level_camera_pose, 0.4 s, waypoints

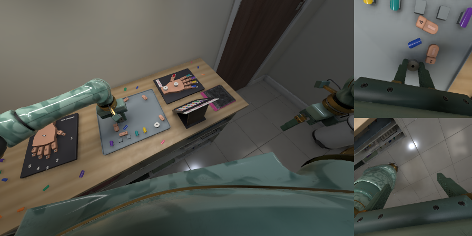R 476 416 206, 0 100 0, 98 0 21, 110. L -286 529 294, -1 100 0, -92 -1 -40, 26. Base. Camera 548, 0 87 49, 100 0 0
R619604301500600500598500521110 L428632323499600500408499460026 B500500500

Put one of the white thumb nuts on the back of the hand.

L427624323500600500409500458000
